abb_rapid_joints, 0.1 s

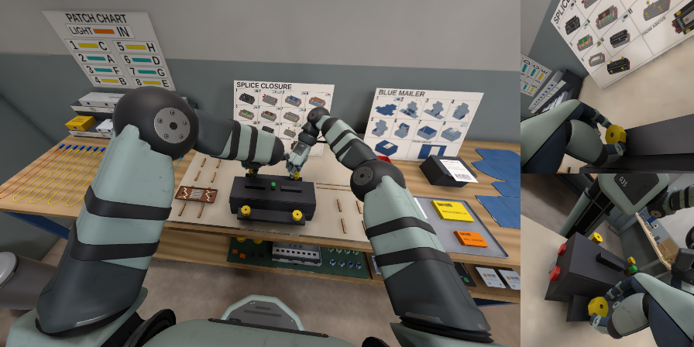R joints 100 0 31 27 -20 -101 -110, 567 -79 102, 0 0 -100, -80 61 0, 13, tips 12 24 104, 12 62 105, 5 37 62, -9 34 55. L joints 131 -8 37 92 55 -9 34, 562 83 98, 0 0 -100, -84 -55 0, 12, tips 13 -22 104, 14 -56 105, 6 -36 59, -9 -34 53. Torso joints 674. Base. Head 6 49. Camera 134 8 584, 65 7 -76, 10 -99 0
T_ROB_R: MoveAbsJ [99.6,0.4,31.4,26.6,-19.6,-101.3,-109.9], vmax, fine, tool0;
T_ROB_R: g_MoveTo 13.0;
T_ROB_R: Set_thumb [12.3,23.6,104.4];
T_ROB_R: Set_index [12.4,61.8,105.4];
T_ROB_R: Set_middle [5.5,36.6,62.5];
T_ROB_R: Set_ring [-8.8,33.8,54.9];
T_ROB_L: MoveAbsJ [130.9,-8.0,37.2,91.7,55.1,-9.4,33.8], vmax, fine, tool0;
T_ROB_L: g_MoveTo 12.1;
T_ROB_L: Set_thumb [12.8,-21.5,104.3];
T_ROB_L: Set_index [13.7,-56.0,105.1];
T_ROB_L: Set_middle [5.6,-36.4,59.4];
T_ROB_L: Set_ring [-8.8,-34.3,52.7];
Set_torso [674.0];
Set_base [0.0,0.0,0.0];
Set_head [5.9,48.8];

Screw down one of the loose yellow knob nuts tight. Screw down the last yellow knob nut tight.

T_ROB_R: MoveAbsJ [107.3,6.1,30.0,43.7,-17.4,-85.9,-101.8], vmax, fine, tool0;
T_ROB_R: g_MoveTo 0.0;
T_ROB_R: Set_thumb [14.7,42.4,98.4];
T_ROB_R: Set_index [15.5,42.6,100.4];
T_ROB_R: Set_middle [5.5,36.6,59.5];
T_ROB_R: Set_ring [-8.8,33.8,52.9];
T_ROB_L: MoveAbsJ [133.5,-3.0,36.0,98.1,46.5,-2.1,22.9], vmax, fine, tool0;
T_ROB_L: g_MoveTo 0.0;
T_ROB_L: Set_thumb [14.5,-42.4,97.5];
T_ROB_L: Set_index [16.3,-36.0,98.3];
T_ROB_L: Set_middle [5.6,-36.4,57.3];
T_ROB_L: Set_ring [-8.8,-34.3,50.8];
Set_torso [673.0];
